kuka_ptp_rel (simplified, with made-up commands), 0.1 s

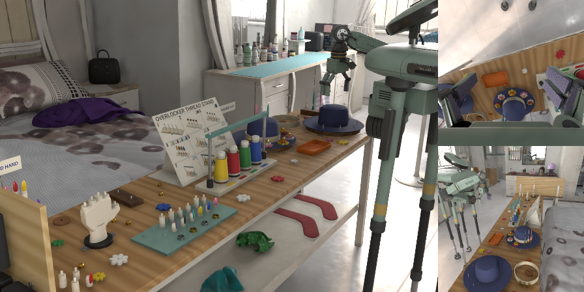R joints 81 111 -51 117 -51 110 -128, 532 -78 326, 0 0 -100, 0 100 0, 120. Torso joints 616. Base. Camera -809 1535 786, 76 -57 -32, -60 -80 0

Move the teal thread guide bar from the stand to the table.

PTP_REL {A1 0.19, A2 -0.14, A3 0.12, A4 0.01, A5 0.00, A6 0.08, A7 -0.13}
SET_base({forward 1.5, left 14.8, turn_left -0.03})
